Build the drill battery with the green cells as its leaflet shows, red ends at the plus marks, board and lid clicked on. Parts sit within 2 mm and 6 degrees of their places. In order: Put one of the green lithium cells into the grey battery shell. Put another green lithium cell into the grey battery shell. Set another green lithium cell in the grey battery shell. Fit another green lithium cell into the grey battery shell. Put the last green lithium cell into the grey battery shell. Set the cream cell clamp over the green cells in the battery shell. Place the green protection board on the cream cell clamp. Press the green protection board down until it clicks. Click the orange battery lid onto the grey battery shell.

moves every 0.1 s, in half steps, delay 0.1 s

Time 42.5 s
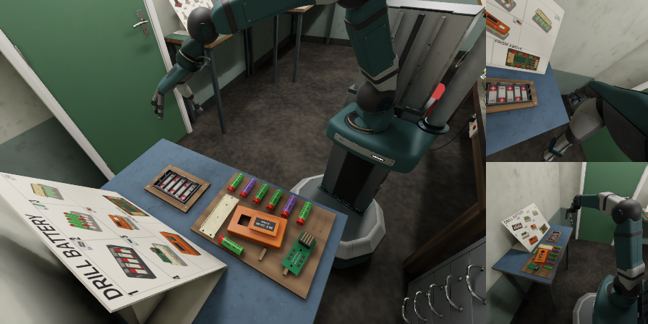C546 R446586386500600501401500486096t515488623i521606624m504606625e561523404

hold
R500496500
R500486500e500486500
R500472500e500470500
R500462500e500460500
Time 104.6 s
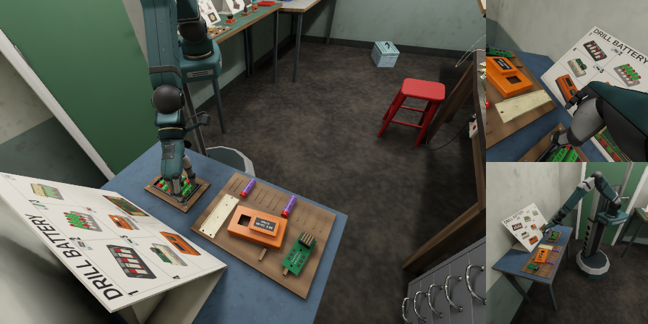C546 R457612330510598483494484402034t515513624i515580625m506544574e447512435

R562496443488456536500t500501500i500497500m499500500
R559496446488460534500i500503500m500500501
R550498455489468528500
R534500470492478518500
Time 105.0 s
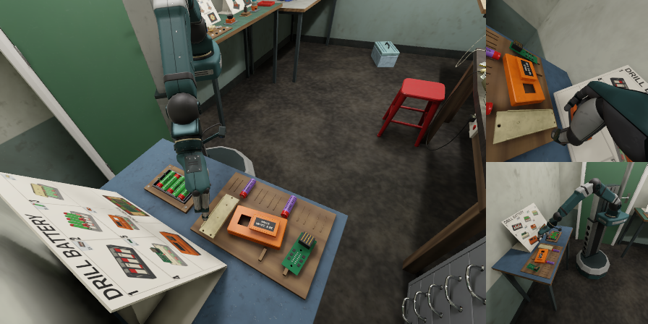C546 R469612317490596476530480407030t515515624i515577625m506543574e453522430

R520500485496488509500
R509498495496496503500
hold
hold
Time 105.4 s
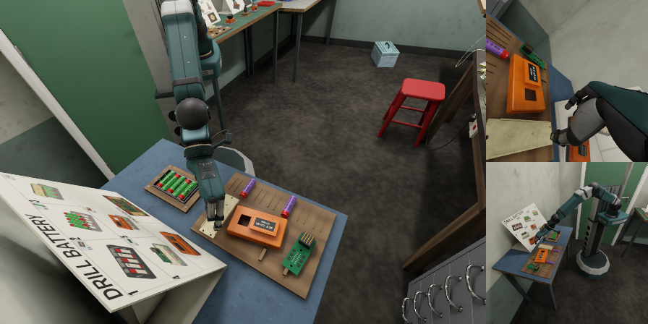C546 R472611313485595472539479410032t515514624i515579625m506544574e454524429

hold
R502520501497496505500
R502540501496492509500
R502540501
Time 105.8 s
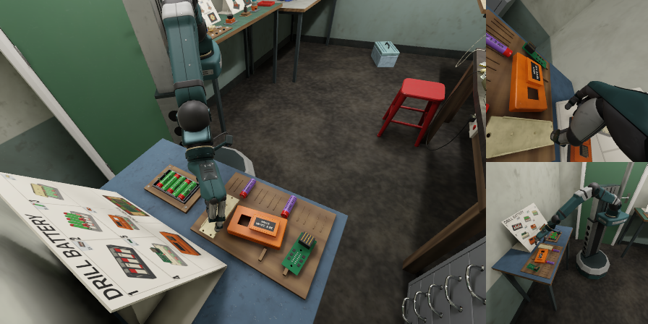C546 R473616313483594470542479412032t515514624i515579625m506544574e454526428

R500530500499498502500
R500520500
R500514500
R499510502
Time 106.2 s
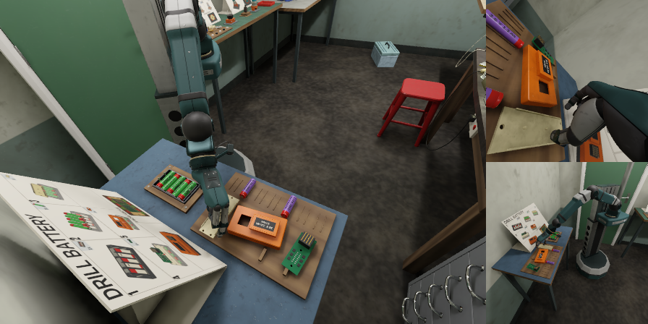C546 R473621313483594469543479412032t515514624i515579625m506544574e454529427

R499506502
R498506504
R497506505
R493504510t500498500
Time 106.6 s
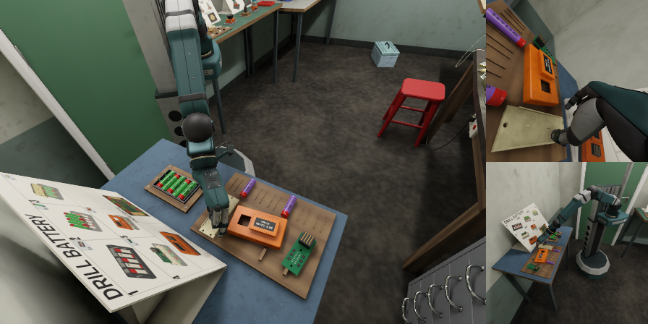C546 R472621314483594469543479412030t515517624i515579625m506544574e454529427

R489504515499500502500t501496500
R485504517
R484504521t501494501
R484504521499500502500t501494501
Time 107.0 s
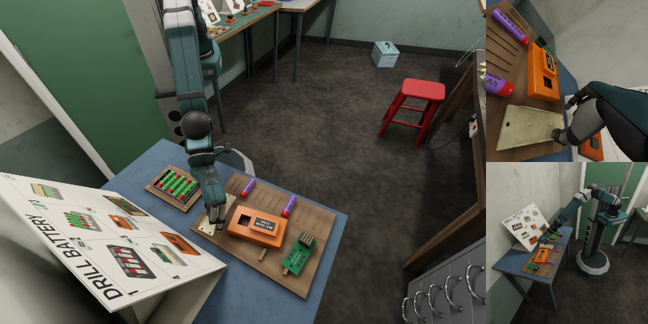C546 R470621317482593469543479412029t515517624i515579625m506544574e453525428

R484504521t501493501
R487504518t501492501
R491504514t501492500
R495500506t501491500
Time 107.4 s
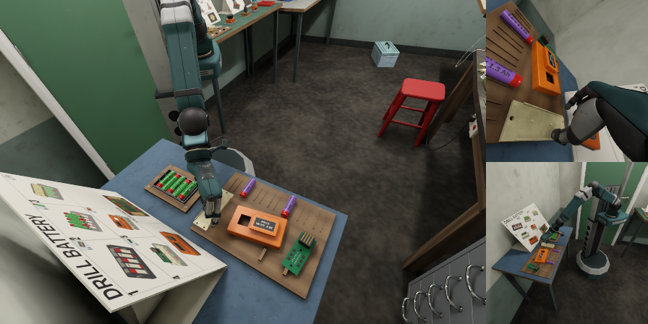C546 R467621321481593468543479412030t515516624i515579625m506544574e452522430

R497496501
R501486498500500500500
R503478499502500501500t500502500
R504484506506496507500t500504500
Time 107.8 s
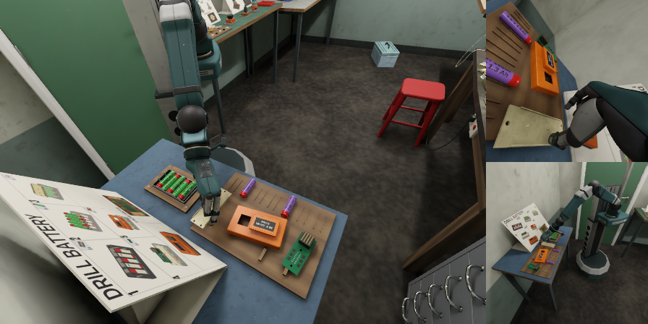C546 R467618321480593469543480412038t516509624i515579625m506544574e452521431

R503494512510490511500t500505500
R501500516511488514500
R500500518513486515500
R500500518513486515500
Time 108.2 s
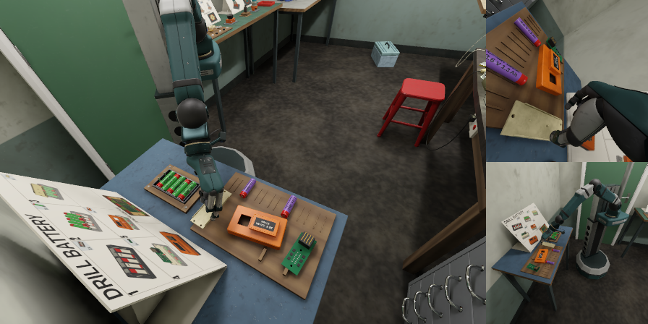C546 R467618324474593474551490415033t516513624i515579625m506544574e453519431

R501502516512488512500
R502502510507492508500
hold
hold
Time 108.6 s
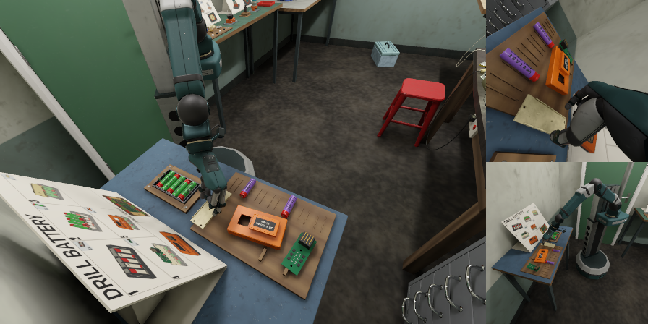C546 R468618327469592478558500418033t516513624i515580625m506544574e453519432

hold
Rt500498501i500504501
Rt500490501i500510501
Rt500482500i500519500
Rt500479498i500519498
hold
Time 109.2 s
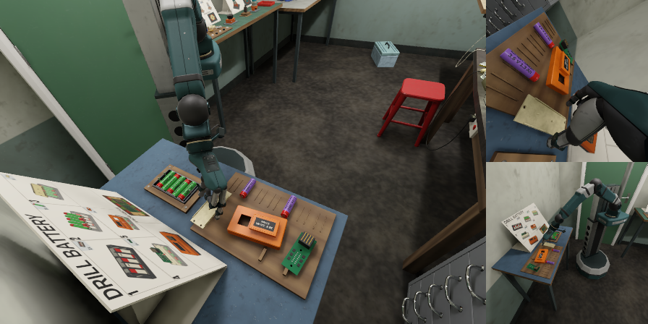C546 R468618327469592478558500418058t516497625i515598626m506544574e453519432

Rt499490498i500508498
Rt500496499
hold
hold
R500484500
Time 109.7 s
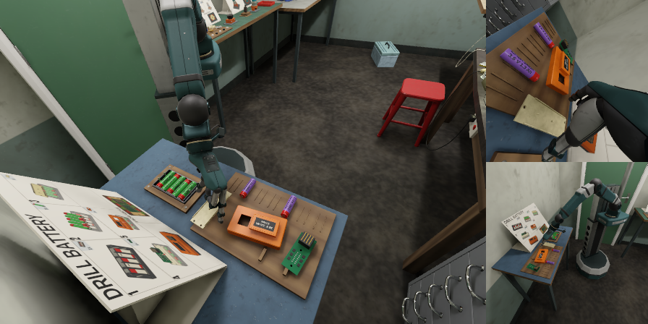C546 R468618327469592478558500418071t515488623i515606624m506544574e453519432

R506470501t500510502i500495502
R534458503500496500500t500516500i500489502
R571456504501490498500t500516498i500489502
R603470506501486498500t500511493i500488497
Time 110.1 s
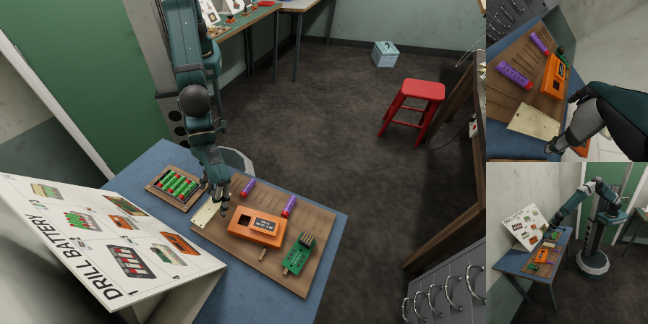C546 R475610327470593477561500421052t515503624i515596626m506544574e456515435

R618484507499484497500t500510487i500490493
R623492507499484497500t500508487i500489486
R614496507499486497500i500496492
R585498507499490497500i500497492
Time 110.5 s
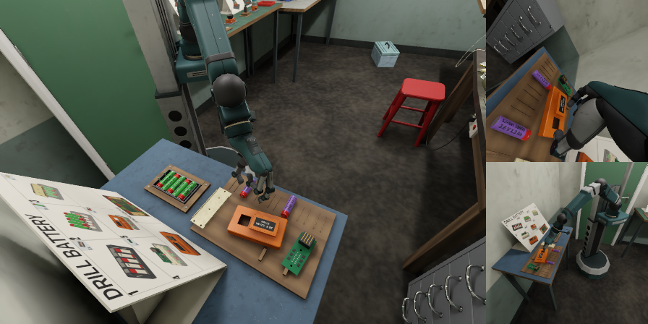C546 R500608328475593474569498428034t516514610i515582614m506544574e466519435

R553498505500492500500t498500499i500498495
R525498503500496500500t500500499
R510498502t501500500
Rt501500500
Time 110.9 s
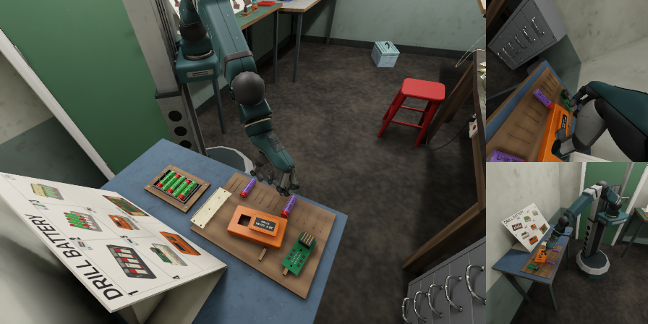C546 R507607328476593473572498430033t515514608i515580609m506544574e469520435

hold
B499500500
B494500501
B483500503
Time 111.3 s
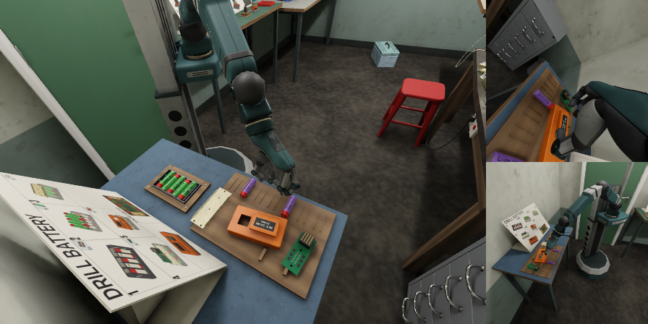C546 R508607328476593473572498431033t516514609i515580609m506544574e469520435

B471500502
B461501497
B452501498
B444501502
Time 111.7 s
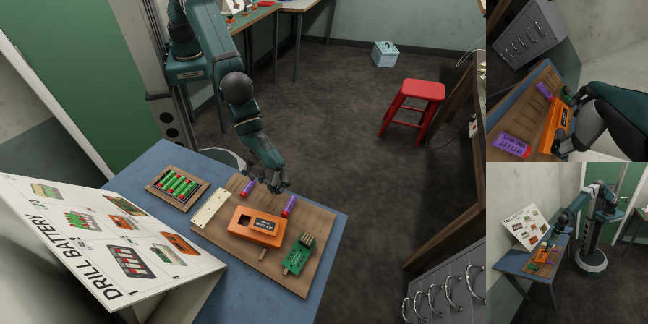C546 R498607329477593472574498433033t516514609i515580609m506544574e454520434

B439501505
B436502506
B435502508
B437502511
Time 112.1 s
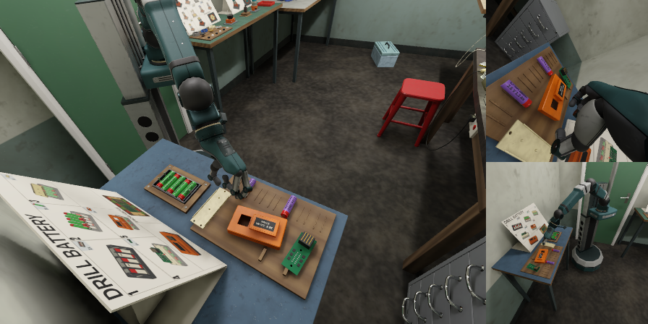C546 R475607326478593471576498435033t516514609i515580609m506544574e429520430

B441501513
B446501512
B454501511
B464502509
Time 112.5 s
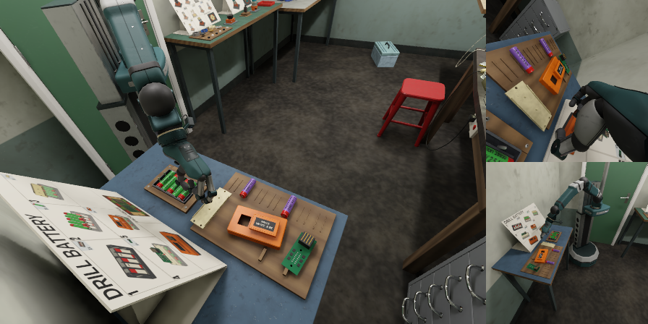C546 R456607324479593471578498438033t516514609i515580609m506544574e408520426

B475502508
B487502507
hold
hold
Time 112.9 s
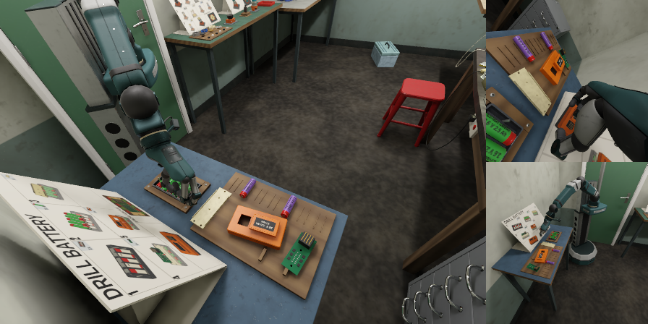C546 R452607324479593470579498439033t516514609i515580609m506544574e402520426

hold
hold
R514510504500498500500 B500500500
R531522510500496500500
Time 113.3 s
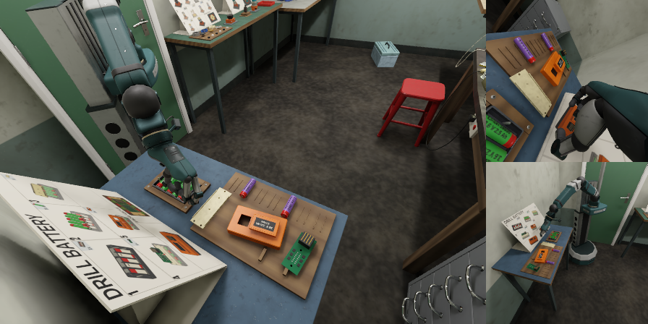C546 R454608324479593470580498440033t516514609i515580609m506544574e403521426

R548536516501494498500
R560546519501494498500
R552538516501494498500
R534524512
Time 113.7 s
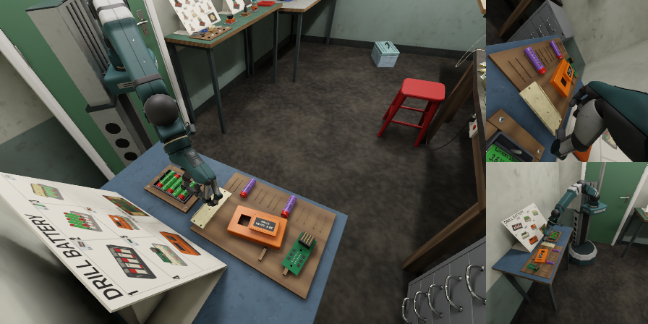C546 R465617327481594470582498443033t516514609i515580609m506544574e408527425

R514508507
hold
R502500501
R502502501500500500500
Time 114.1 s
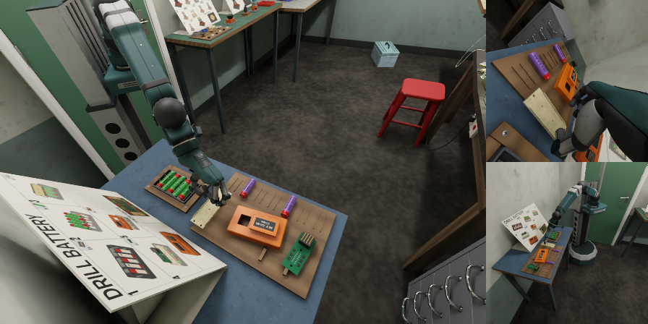C546 R467618328482594470582498443033t516514609i515580609m506544574e409528425

R502504501
R502520501
R502540501
R502542501
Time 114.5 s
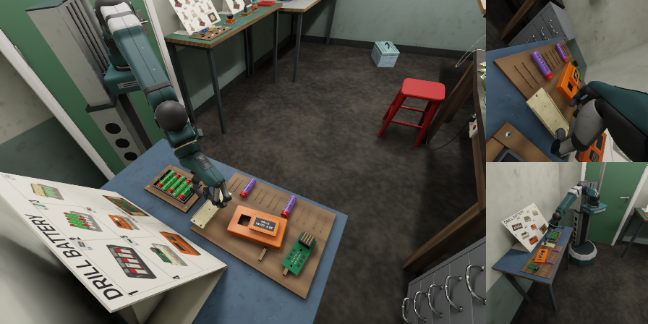C546 R467622328482594470583498444033t516514609i515580609m506544574e410531424

R500532500
R499520502
R499514502
R500510500
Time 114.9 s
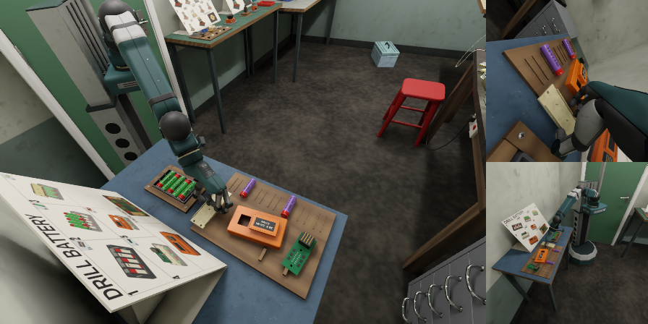C546 R467628328482594470583498444033t516514609i515580609m506544574e410534423

R500506500
Ri500500501
hold
Rt501505498i501495499
hold
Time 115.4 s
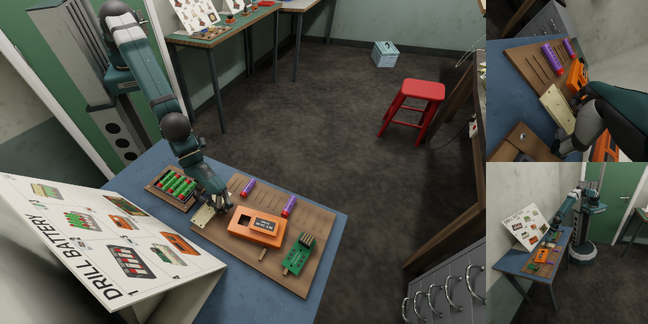C546 R467628328483594470582497443031t516515608i516579609m506544574e410534423

hold
Rt501505499
Rt500500499i500499500
Rt500501499i501497499m500500499
